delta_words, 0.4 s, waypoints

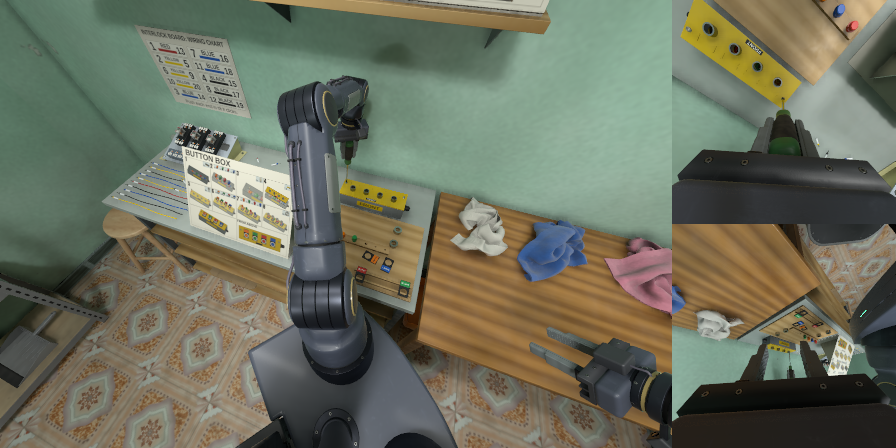R 415 525 80, -35 71 61, -86 0 -50, 45. L 43 572 701, -3 100 1, -98 -2 -22, 29. Base. Head 60 55. Camera 1558, 0 82 57, 100 0 0

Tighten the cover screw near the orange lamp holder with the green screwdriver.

R away 1 L left 1 up 4 away 1 ccw 36 close 29 B500500500
